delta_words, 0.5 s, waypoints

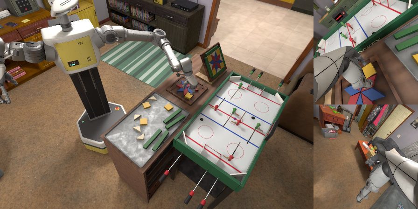R -733 692 651, 0 100 0, 5 0 -100, 104, tips 9 -10 133, 25 112 135, 7 113 135, -11 113 131. L 239 1048 1000, -19 97 14, -78 -24 57, 34, tips 13 -16 134, 16 -86 136, 7 -47 80, -10 -43 71. Base. Camera 1129, 0 77 64, 100 0 0

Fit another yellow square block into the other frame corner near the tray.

R right 0 tipaway 0 L left 43 down 9 away 2 tipaway 3 cw 3 tipleft 4t500500500i500501500m500500499r500500500 B500500500
